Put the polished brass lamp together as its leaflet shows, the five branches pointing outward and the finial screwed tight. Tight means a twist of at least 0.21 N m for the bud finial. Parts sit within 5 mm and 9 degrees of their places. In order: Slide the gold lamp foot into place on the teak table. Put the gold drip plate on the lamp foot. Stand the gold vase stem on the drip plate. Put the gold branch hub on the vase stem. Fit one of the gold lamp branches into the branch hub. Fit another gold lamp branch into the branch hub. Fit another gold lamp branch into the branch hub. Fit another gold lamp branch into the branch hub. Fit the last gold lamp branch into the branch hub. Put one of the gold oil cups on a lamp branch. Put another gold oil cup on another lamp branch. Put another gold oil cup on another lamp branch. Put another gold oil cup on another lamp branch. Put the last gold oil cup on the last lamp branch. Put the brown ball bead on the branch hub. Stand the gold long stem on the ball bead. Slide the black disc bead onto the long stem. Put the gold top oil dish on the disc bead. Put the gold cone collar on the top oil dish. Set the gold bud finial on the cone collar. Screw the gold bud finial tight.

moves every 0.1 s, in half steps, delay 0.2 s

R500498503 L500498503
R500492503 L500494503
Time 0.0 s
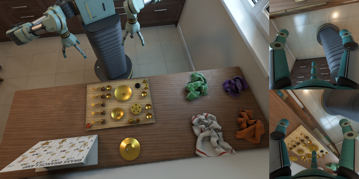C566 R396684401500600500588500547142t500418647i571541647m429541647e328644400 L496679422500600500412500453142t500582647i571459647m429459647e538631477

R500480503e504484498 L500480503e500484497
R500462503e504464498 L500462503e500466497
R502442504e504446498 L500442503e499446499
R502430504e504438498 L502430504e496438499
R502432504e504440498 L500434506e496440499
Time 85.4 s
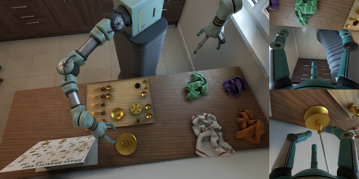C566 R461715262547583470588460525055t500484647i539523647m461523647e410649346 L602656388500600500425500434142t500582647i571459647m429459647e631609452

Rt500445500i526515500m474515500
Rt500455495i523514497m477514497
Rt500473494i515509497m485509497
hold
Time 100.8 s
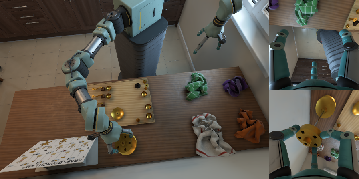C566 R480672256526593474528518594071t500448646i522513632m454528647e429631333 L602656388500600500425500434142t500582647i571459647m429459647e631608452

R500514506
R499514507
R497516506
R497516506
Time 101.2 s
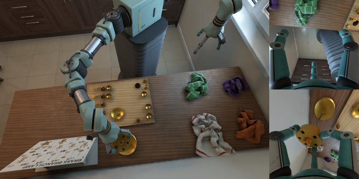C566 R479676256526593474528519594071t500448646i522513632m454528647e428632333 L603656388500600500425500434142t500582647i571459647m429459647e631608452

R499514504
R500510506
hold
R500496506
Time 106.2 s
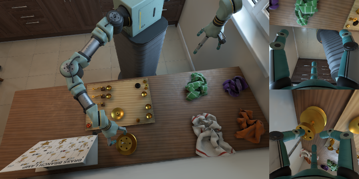C566 R468712267527593473528519594050t500468635i522512633m464521644e412641343 L602656388500600500425500434142t500582647i571459647m429459647e631608452

R433500631508484497500t500503500m509495495e421470585 Le498502496
R439512636510482495500t500498504i498499499m501499500e428474586
R442518636510482495500t500500501i492495495m506496495e434476588
R443522637510480495500t500498499i501501500m502499499e443478584
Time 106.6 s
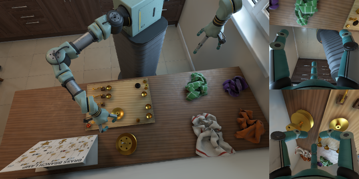C566 R456709286529593478523516596037t500473633i522512633m476514633e398635357 L602656388500600500425500434142t500582647i571459647m429459647e631608452

R443524637510480495500t500504497i501501500
R444524636511480494500t500502499i505503503
R442526636510482492500t500502500m500500501
R443528635510482492500i502501501
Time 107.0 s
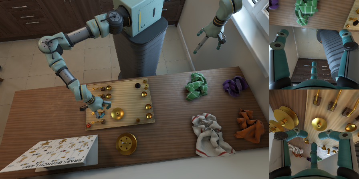C566 R447713308533593485512511599034t500474632i520512631m478513632e388631372 L602656388500600500425500434142t500582647i571459647m429459647e631608452

R442528636508482494500e466484591
R444526636510480492500e470490589
R444526636508480491500e475492590
R444528633508480491500e479494589
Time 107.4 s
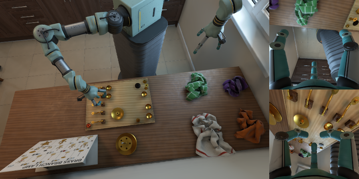C566 R437718330538592494503506600035t500474633i522513633m478513632e383628387 L602656388500600500425500434142t500582647i571459647m429459647e631609452

R448542623507484493500e485506573
R456554606505486494500
R469564579504490496500
R480568552503492497500
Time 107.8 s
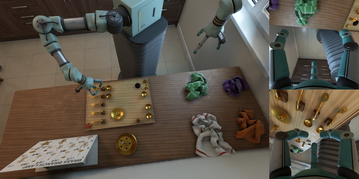C566 R428724351542591502493502600035t500474633i522513633m478513632e379628401 L602656388500600500425500434142t500582647i571459647m429459647e631609452

R489558527
R494544513
R497526506
hold
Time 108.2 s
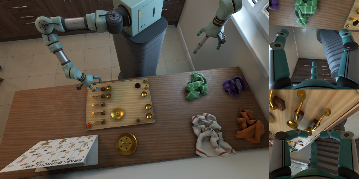C566 R425735359544590505488500599035t500474633i522513633m478513632e379633401 L602656388500600500425500434142t500582647i571459647m429459647e631608452

hold
hold
hold
hold
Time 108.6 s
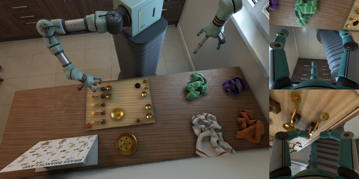C566 R425737359544590505488500599035t500474633i522513633m478513632e379633401 L602656388500600500425500434142t500582647i571459647m429459647e631608452

hold
hold
R500498500
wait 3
R499508501
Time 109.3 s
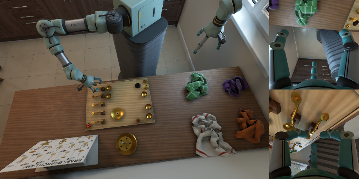C566 R425738359544590505488500599035t500474633i522513633m478513632e379634400 L602656388500600500425500434142t500582647i571459647m429459647e631608452

R499518501
R499530501e501528487
R499536501e502532486 Le500502497
R499534501e503530484
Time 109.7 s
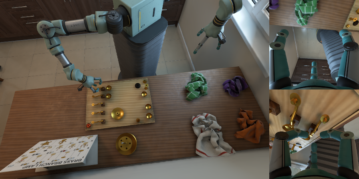C566 R425740359544590505488500599035t500474633i522513633m478513632e379635399 L602656388500600500425500434142t500582647i571459647m429459647e631608452

R499526501e503522484
R500514503e504516487
R500506503e502510491
hold
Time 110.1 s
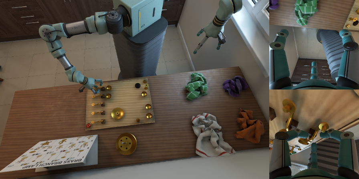C566 R425745358544590505488500599035t500474633i522513633m478513632e379639398 L602656388500600500425500434142t500582647i571459647m429459647e631609452

hold
hold
Rt500505500i496498500m503498500
Rm504498500
Rt500505500i496497500m504498500
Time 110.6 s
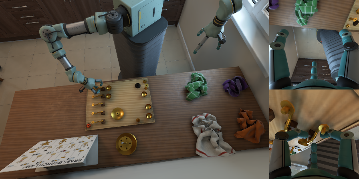C566 R425746358544590505488500599033t500476633i522512633m479512632e379640398 L602656388500600500425500434142t500582647i571459647m429459647e631609452

Rt500503500i496497500m504498500
Rt500503500i496497500m504497500
Rt500503500i495498500m504497500
Rt500504500i495498500m504497500
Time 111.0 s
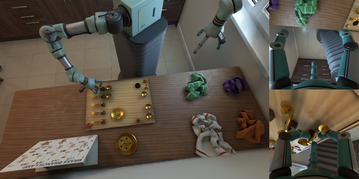C566 R425746358544590505488500599022t500481633i516509633m484510633e379640398 L602656388500600500425500434142t500582647i571459647m429459647e631609452

Rt500504500i495498500m504498500
Rt500504500i495497500m504498500
R500496503500500500500t500504500i495497500m505498500
Rt500500499i499499499m500500499
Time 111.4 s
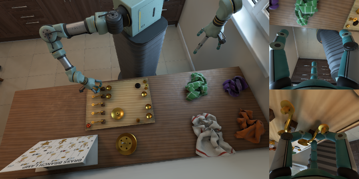C566 R425746358544590505488500599012t500485633i511507633m488507633e379640398 L602656388500600500425500434142t500582647i571459647m429459647e631609452

Rt500502498i498498497m502498498
Rt500504496i496496495m504497496
hold
Rt500505497i497497498m503497498
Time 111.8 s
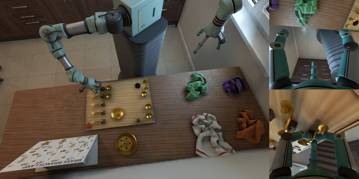C566 R425746358544590505488500599008t500486632i509506631m490506632e379639398 L602656388500600500425500434142t500582647i571459647m429459647e631609452

hold
Rm501497499
Ri499497499
hold
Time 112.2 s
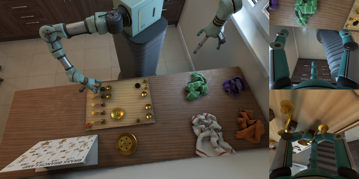C566 R425746358544590505488500599006t500486632i507506631m492506631e379639398 L602656388500600500425500434142t500582647i571459647m429459647e631609452

hold
R500486503
R500476503
R500466503
R500462503
R500454503
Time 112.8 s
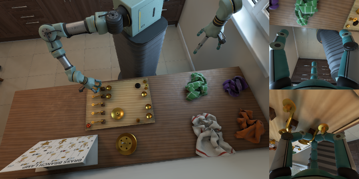C566 R425743359544590505488500599006t500486632i508505631m492506631e379638398 L602656388500600500425500434142t500582647i571459647m429459647e631609452

R500446503
R503430500500502500500e498460523
R507414493501504501500t500505496i500496499m500496499e500456524
R520406475504516501500e503452508
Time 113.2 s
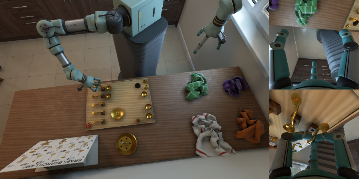C566 R425735358543590505488500599006t500486632i508505631m492506631e379632401 L602656388500600500425500434142t500582647i571459647m429459647e631609452

R533408454509528502500e506456487
R548424435510540504500e509468463
R557440425511546502500
R561454421511548502500
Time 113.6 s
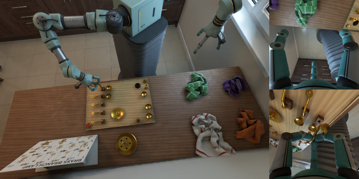C566 R429721352542590503501497600006t500487632i508505631m491505631e380625401 L602656388500600500425500434142t500582647i571459647m429459647e631609452

R560460419511550502500
R560462419511550502500
R560462419511552502500e518508433
R560462419511552499500
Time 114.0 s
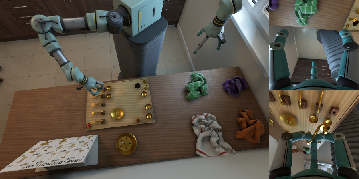C566 R438715338541591498528490596006t500487632i508505631m491505631e382623391 L602656388500600500425500434142t500582647i571459647m429459647e631609452

R560462419511552499500
R560462419510550498500
R558462421510550498500
R560462419510550498500
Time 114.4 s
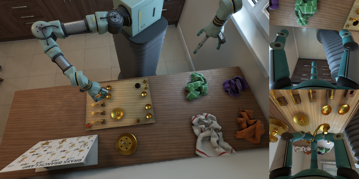C566 R448709325539592492554484583006t500487632i508505631m491505631e385625380 L602656388500600500425500434142t500582647i571459647m429459647e631609452

R560464419510552498500
R560468419508552497500
R560470419508552497500
R560474419508550494500
